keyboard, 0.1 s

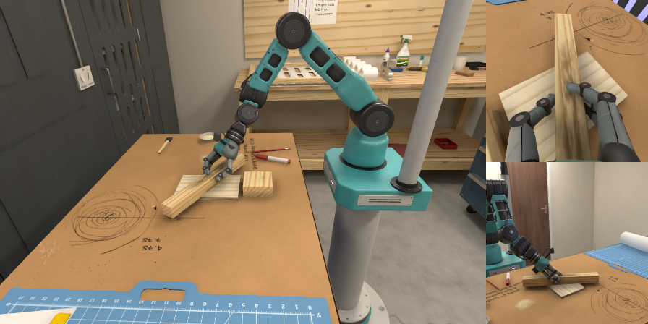R -113 462 770, -50 67 -55, -81 -15 57, 33, tips 0 -22 121, 19 7 118, 0 26 123, -19 24 123. Camera 506, -2 48 88, 100 3 0

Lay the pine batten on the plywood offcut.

> z3 thumb 0 -2 0 index 0 2 0 middle 0 3 0 ring 0 2 0
